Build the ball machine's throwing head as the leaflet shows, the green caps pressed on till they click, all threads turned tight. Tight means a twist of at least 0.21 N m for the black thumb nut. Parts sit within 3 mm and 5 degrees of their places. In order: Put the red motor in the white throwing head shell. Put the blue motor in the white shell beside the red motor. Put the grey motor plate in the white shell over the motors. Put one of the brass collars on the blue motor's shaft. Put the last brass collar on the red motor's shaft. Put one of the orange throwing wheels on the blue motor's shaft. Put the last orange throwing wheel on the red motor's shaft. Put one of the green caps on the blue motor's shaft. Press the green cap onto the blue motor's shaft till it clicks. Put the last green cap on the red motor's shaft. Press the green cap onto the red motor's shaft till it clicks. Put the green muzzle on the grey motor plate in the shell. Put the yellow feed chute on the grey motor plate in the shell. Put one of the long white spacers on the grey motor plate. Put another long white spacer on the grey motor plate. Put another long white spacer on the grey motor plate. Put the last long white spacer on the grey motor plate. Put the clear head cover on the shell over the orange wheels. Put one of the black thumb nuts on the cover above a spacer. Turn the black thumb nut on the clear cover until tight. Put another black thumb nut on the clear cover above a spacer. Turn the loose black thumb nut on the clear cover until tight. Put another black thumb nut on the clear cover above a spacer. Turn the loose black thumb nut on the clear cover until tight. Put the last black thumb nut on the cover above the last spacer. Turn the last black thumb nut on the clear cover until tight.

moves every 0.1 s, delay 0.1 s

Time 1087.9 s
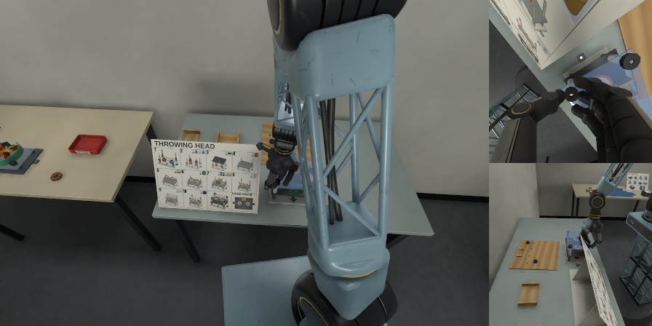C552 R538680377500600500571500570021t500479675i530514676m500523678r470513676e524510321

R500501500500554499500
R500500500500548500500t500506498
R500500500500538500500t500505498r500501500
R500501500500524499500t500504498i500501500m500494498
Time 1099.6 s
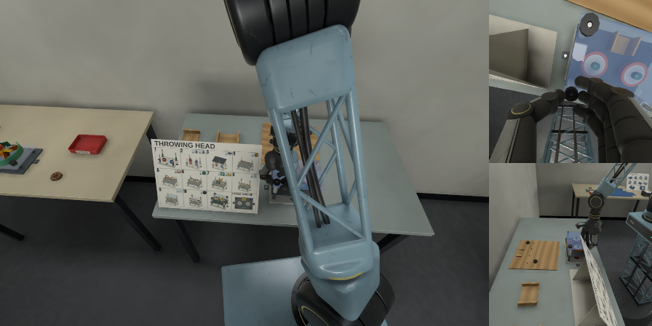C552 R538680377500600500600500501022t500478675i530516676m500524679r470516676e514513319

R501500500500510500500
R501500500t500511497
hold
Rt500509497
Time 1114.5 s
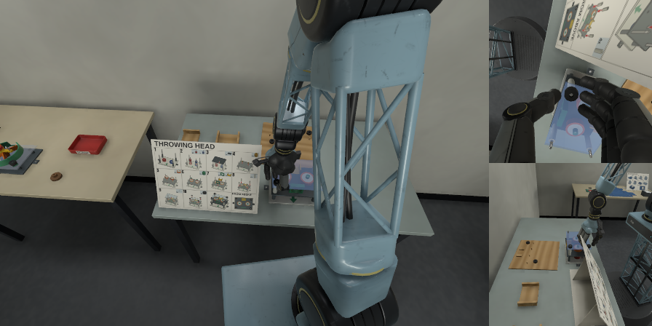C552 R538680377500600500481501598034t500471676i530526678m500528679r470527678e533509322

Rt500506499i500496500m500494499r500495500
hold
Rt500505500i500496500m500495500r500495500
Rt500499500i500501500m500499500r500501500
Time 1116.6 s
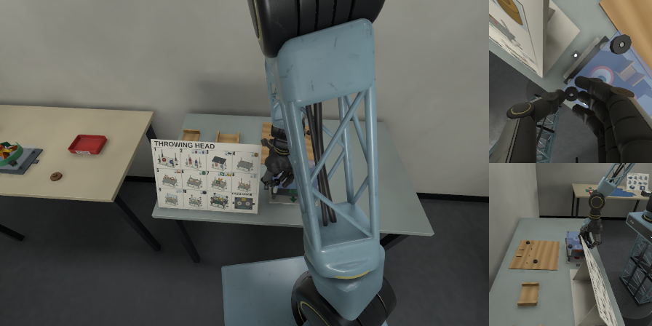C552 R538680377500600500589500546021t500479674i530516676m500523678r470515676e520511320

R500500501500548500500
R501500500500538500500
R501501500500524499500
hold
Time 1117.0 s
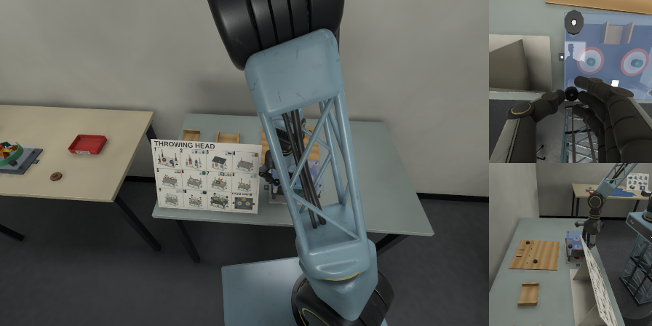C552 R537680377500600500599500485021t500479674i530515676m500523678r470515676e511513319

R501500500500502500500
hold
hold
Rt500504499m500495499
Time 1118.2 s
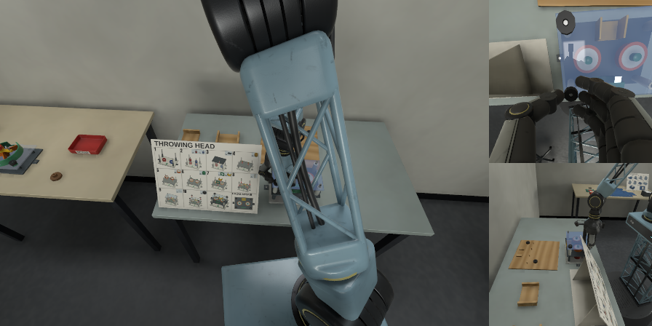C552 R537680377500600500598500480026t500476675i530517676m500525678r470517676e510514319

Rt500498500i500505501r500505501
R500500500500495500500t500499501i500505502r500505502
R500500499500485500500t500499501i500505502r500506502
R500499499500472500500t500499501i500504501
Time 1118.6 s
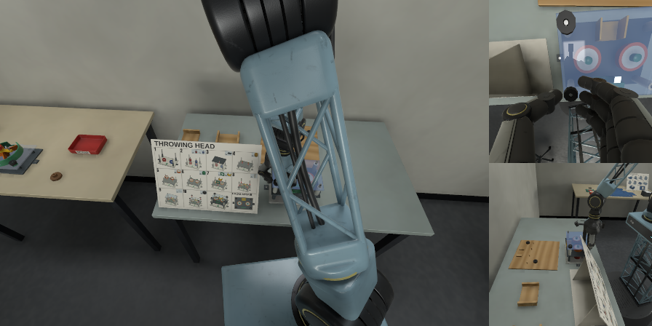C552 R537680377500600500599500483031t500473675i530522677m500527678r470522677e510514319

R501499499500458500500t500499501
R501499500500449500500
R501499500500446500500t500499500r500501500e522494503
R500499500500446501500
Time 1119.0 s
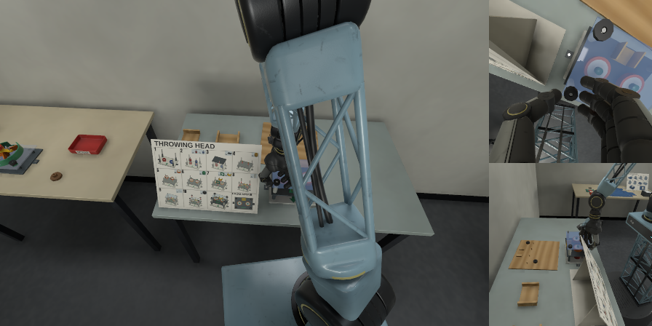C552 R538680377500600500593500538032t500471676i530526678m500527678r470526678e518511320

R500500500500446501500
R501500500500446500500
R501500500500446500500
R500500500500453500500
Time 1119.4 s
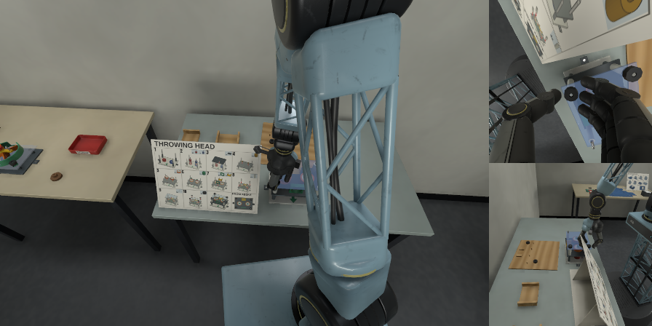C552 R538680377500600500538500593033t500471676i530526678m500527678r470527678e527510321

R501500500500463500500
R500499500500476501500
R500499500
R501500500500498500500
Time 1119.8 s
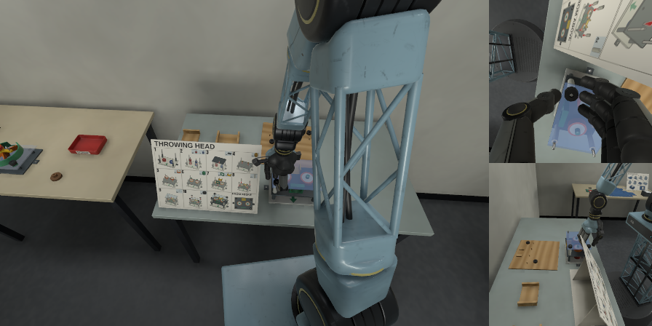C552 R538680377500600500483500599033t500471676i530526678m500527678r470527678e534509322

hold
hold
hold
Rt500501500i500499500m500498500r500499500
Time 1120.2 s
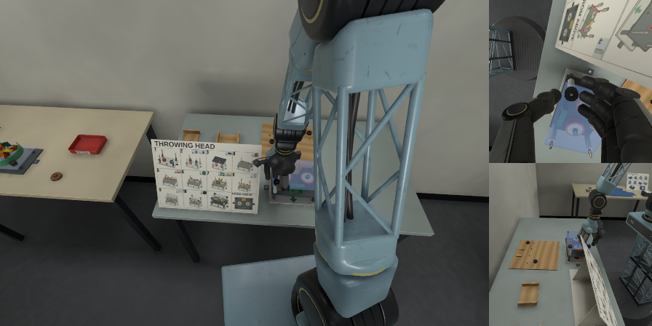C552 R538680377500600500481500598033t500471676i530526678m500527678r470527678e534509322

Rt500505500i500496500m500495500r500495500
Rm500495500
R500500500i500496500m500499499r500495500
Rt500505500i500496500m500500499r500496500
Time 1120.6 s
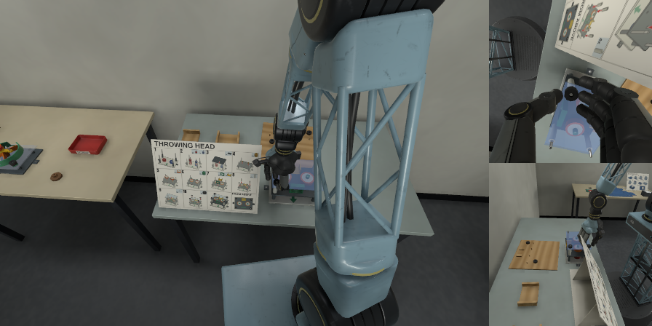C552 R538680377500600500481500598027t500474676i530523678m500525679r470523678e534509322

Rt500502500i500501500m500497499r500499500
Rt500505498i500499499m500494499r500498499
R500500500t500509496i500497498m500491498r500497498
Rt500510496r500496498
Rt500510497i500495500m500490498r500496499
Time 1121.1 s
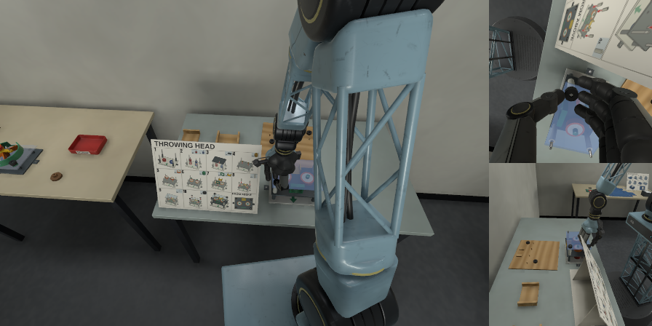C552 R538680377500600500481500598023t500478675i530520676m500524678r470518676e534509322

R500501500t500509497i500497500
hold
R500500501500502500500t500509497i500498500m500489497r500498500
R500500501500510500500
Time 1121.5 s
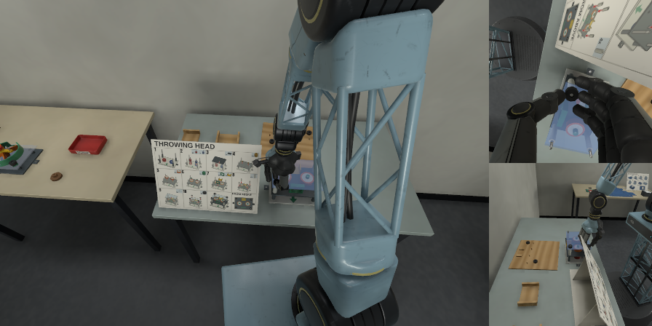C552 R538680377500600500481500598022t500479675i530517676m500524679r470516676e534509322

R499501500500521500500t500510497
R499501500499536500500m500489497e483503499
R500501500499548500500
R499501500500553500500
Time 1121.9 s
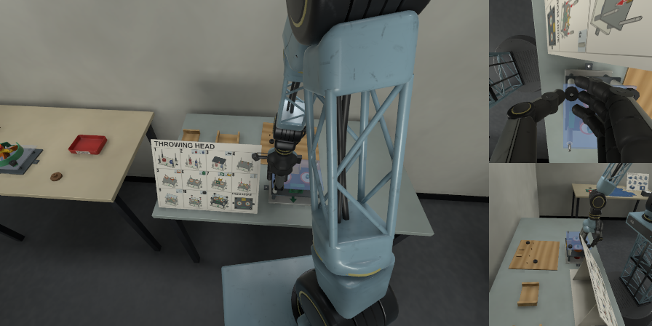C552 R538680377500600500529500596022t500479675i530516676m500524679r470514676e528509321

R500501500500554499500
R500501501500555499500
R500501501500555500500t500509497
R500501501500555500500t500508497e473507498
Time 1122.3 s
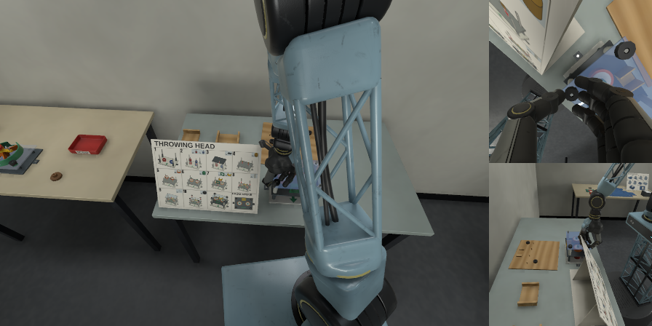C552 R538680377500600500583500556022t500479675i530516676m500524679r470514676e522511320

R500501501500553500500
R500501501500544499500
R501501500500532499500
R501501500500518500500r500501500
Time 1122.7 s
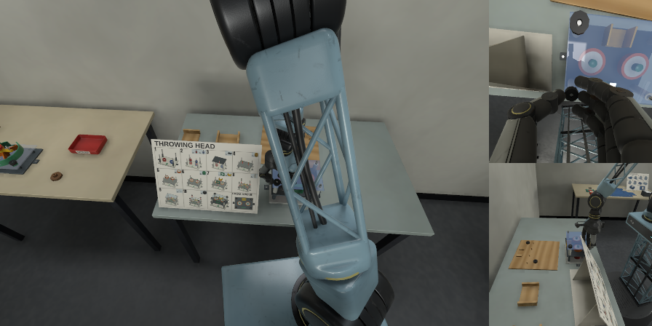C552 R537680377500600500600500490022t500478675i530516676m500524679r470514676e512513319

hold
hold
hold
Rt500507498m500492498r500499500
Rt500502499m500497499r500499500
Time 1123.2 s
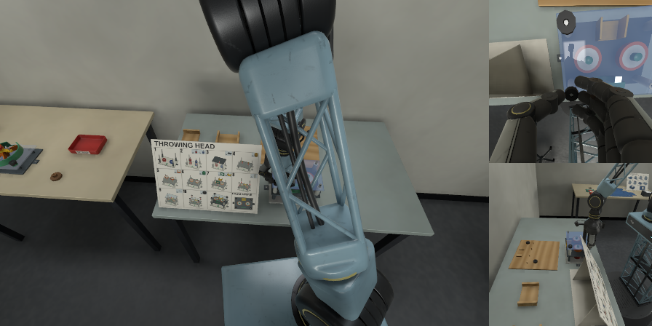C552 R537680377500600500598500480025t500477675i530516676m500525679r470515676e509514319

Rt500499500m500501500r500501500
Ri500501500
Rt500499500i500502500m500501500r500502500
Rt500499500m500501500r500502500
Rt500497500i500504500m500503500r500504500
Rt500494500i500508501m500504500r500508501
Rt500494500i500508501m500502499r500508501
Rt500496500i500507501m500500499r500507501
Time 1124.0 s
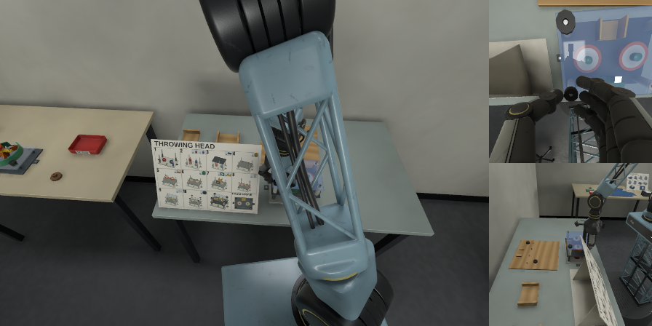C552 R537680377500600500598500480030t500474675i530520677m500527679r470519676e509514319

R500499500500498500500t500499500i500504501r500504501
R500499500500490500500m500499500r500503501
R500499500500479500500
R501499500500465500500i500501500
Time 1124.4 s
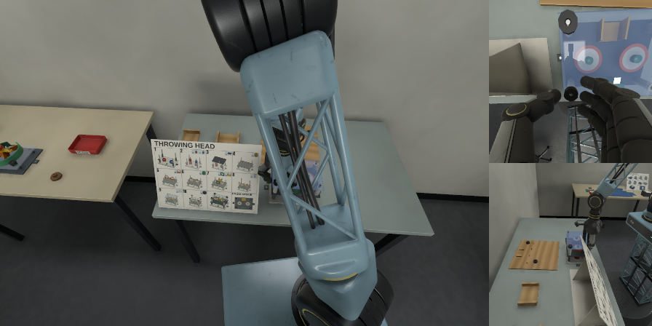C552 R537680377500600500599500486034t500471675i530526678m500528678r470526677e510514319

R501499500500453500500
R501499499500447500500
R501500500500446500500
R500500500500446501500
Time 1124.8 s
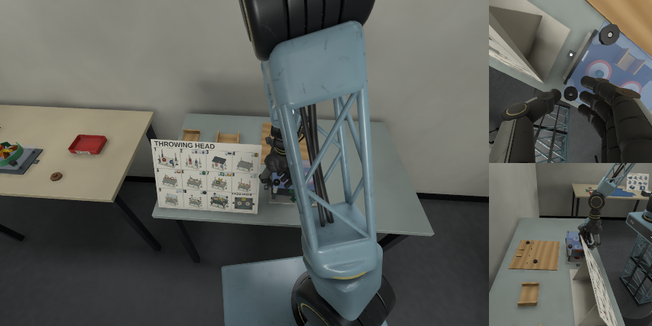C552 R538680377500600500588500547033t500471675i530527678m500527678r470527678e519511320

R501500500500446501500
R501499500500447500500e519497502
R501499500500448500500
R500500500500457500500
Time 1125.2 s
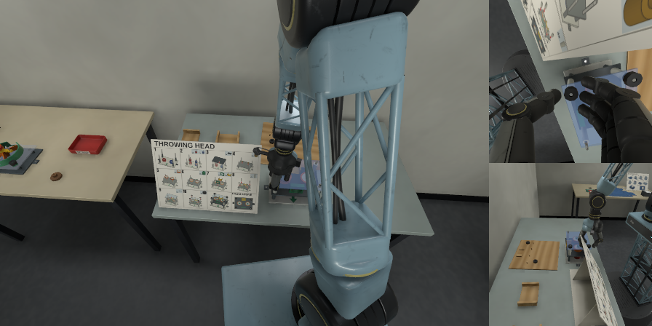C552 R538680377500600500529500596033t500471675i530527678m500527678r470527678e528509321

R501500500500469501500
R500500500500484501500
R500500500500495500500
hold
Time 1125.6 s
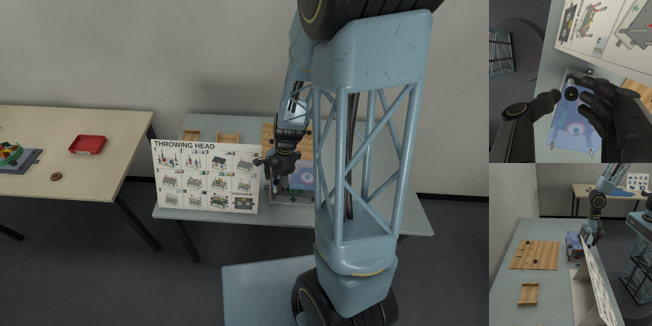C552 R538680377500600500481500598033t500471675i530527678m500527678r470527678e534509322

hold
Rt500501500i500499500m500498500r500499500
Rt500504500i500495500m500495500r500496500
hold
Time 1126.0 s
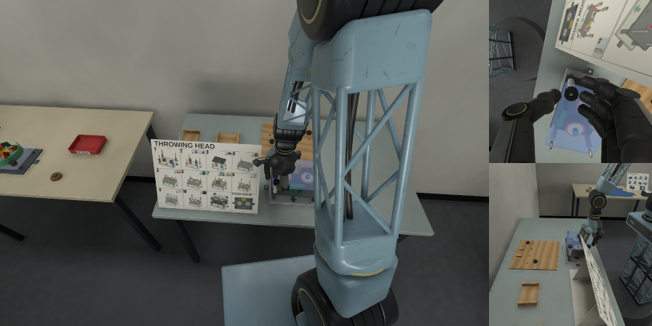C552 R538680377500600500481500598032t500471675i530527678m500526678r470526678e534509322

Rt500504500m500495500r500496500
Rt500504500i500496500m500499500r500496500
Rt500504500m500500499r500496500
Rt500501500i500499500m500498499r500499500
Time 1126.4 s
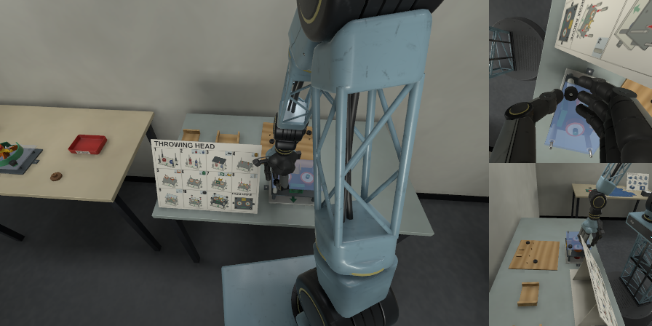C552 R538680377500600500481500598024t500476675i530521678m500524678r470521678e534509322

Rt500504498i500498499m500495499r500499499
Rt500508496i500496498m500493498r500497498
Rt500509496m500493498
R500500500t500509497i500496499m500491498r500496499
R500501500
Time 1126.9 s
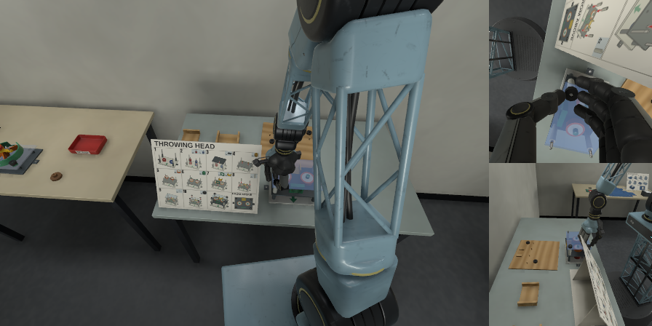C552 R538680377500600500481500598021t500479674i530517676m500523678r470518676e534509322

R500501500500499500500
Ri500499500m500490497
R500501500500502500500i500499500r500499500
R500501500500511500500
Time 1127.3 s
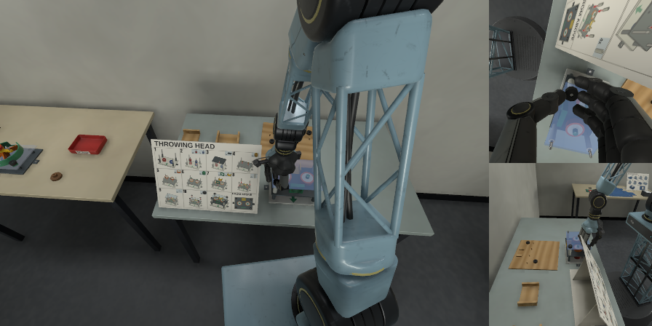C552 R538680377500600500481500598020t500480674i530515676m500523678r470516676e534509322

R500501500500521500500
R500501500500535500500
R499501500500548500500
R499501500500554500500e475505498
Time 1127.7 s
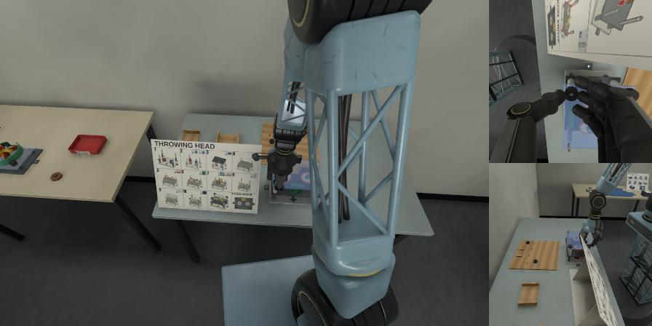C552 R538680377500600500519500598020t500480674i530515676m500523678r470515676e531509322

R500501500500555500500
R500501500500555499500
R500501501499555499500
R500501501500555500500t500508498
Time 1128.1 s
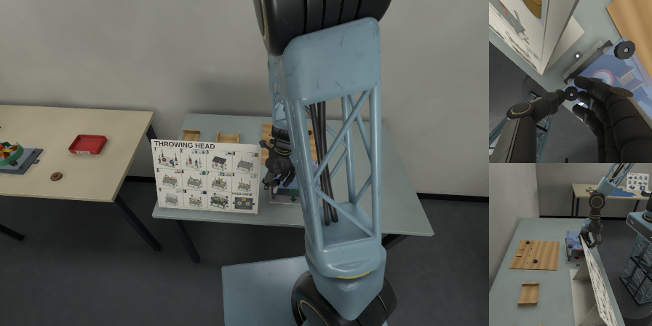C552 R537680377500600500583500555020t500480674i530515676m500523678r470515676e521511320

R500501501500553500500m500490497
R501501500500544499500i500499500m500489497
R500501500500532499500r500499500
R501501500500518500500
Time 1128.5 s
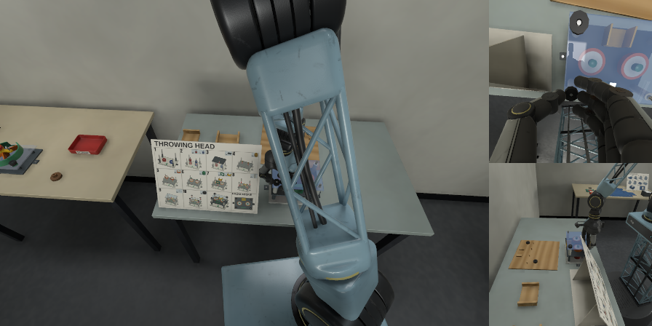C552 R537680377500600500600500490020t500479674i530514676m500523678r470515676e512513319

hold
R501501500
Rt500507498
Rt500505498m500492498
Rt500502499m500497499
Rt500499500m500501500
Ri500501500r500501500
Rt500499500i500502500m500501500r500502500
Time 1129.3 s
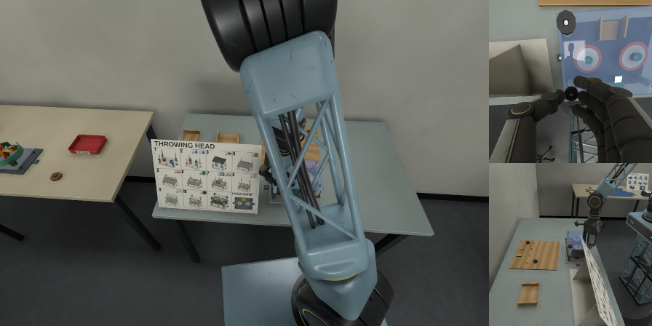C552 R537680377499600500598500480023t500478675i530514676m500524679r470515676e510514319

Rt500499500m500501500
Rt500497500i500504500m500503500r500504500
Rt500494500i500509501m500505500r500508501
Rt500492501i500509502m500503500r500509502
Rt500494501i500508502m500501500r500508502
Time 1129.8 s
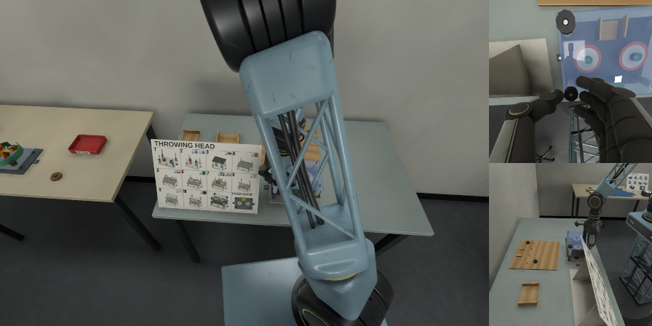C552 R537680377500600500598500480032t500473675i530522677m500528679r470522677e510514319

R500500500500498500500t500498501i500505501
R500499500500490500500
R501499500500479500500r500502500
R501499500500465500500i500501500
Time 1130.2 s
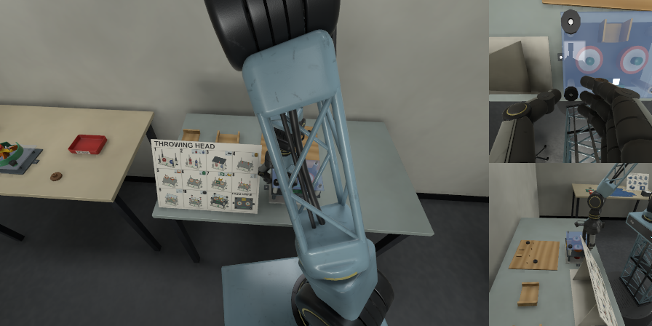C552 R537680377500600500599500490034t500471676i530526678m500528679r470526678e510514319

R501499500500453500500e519494501
R500499499500447500500
R501500499500446500500
R501500500500446501500
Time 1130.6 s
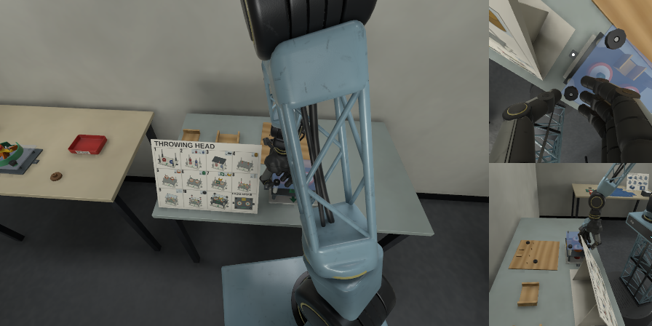C552 R538680377501600500583500555033t500471676i530527678m500528679r470527678e518511320

R501500500500446501500
R501499500500446501500
R500499500500448500500
R501500501500458500500
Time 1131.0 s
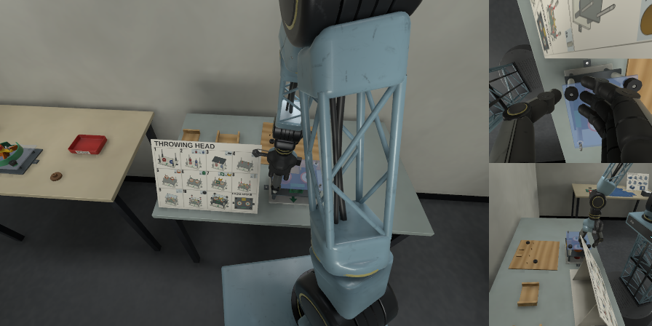C552 R538679377500600500519500598033t500471676i530527678m500528679r470527678e528509321

R500500501500469500500
R500500500500484501500
R500500499500495501500
hold
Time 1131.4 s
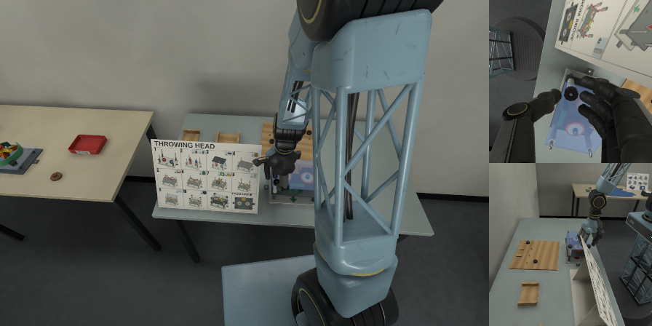C552 R538680377500600500481500598033t500471676i530527678m500528679r470527678e534509322

hold
Rt500504500i500497500m500495499r500497500
Rt500505500i500495500m500494499r500496500
Rt500505500m500494500r500496500
Rt500505500i500495500m500499500r500496500
